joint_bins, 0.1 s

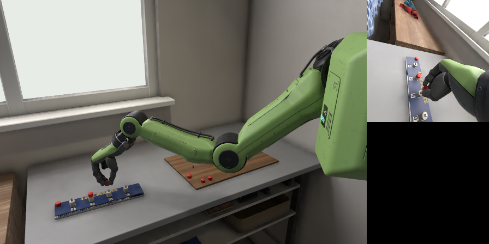R joints 41 -2 68 -71 -3, 696 -131 73, 0 0 -100, 100 6 0, 7, tips 15 34 124, 23 56 125, 5 54 125, -11 43 56. Torso joints 641. Base. Camera 260 515 538, 25 -91 -34, -96 -26 -1

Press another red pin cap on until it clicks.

128 128 128 129 129 0 128 128 128 128 128 128 128 128 128 128 128 128 128 128 128 128
